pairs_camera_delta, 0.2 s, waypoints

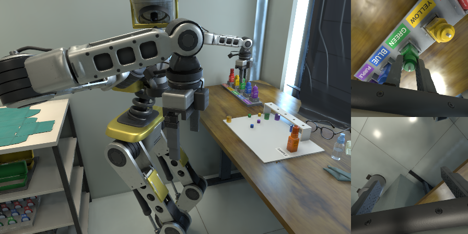R 21 46 546, 3 90 44, 38 -42 82, 110. L 394 -220 1501, 4 90 44, 70 -33 63, 24. Base. Camera 569, -3 -90 -44

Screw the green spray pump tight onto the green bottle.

R: position x=+0 y=+0 z=+0 | L: position x=+0 y=+1 z=+0 rotation rx=+1.4 ry=+23.8 rz=+11.6 grip=-4 | base forward=+0 left=+0 turn_left=+0.0
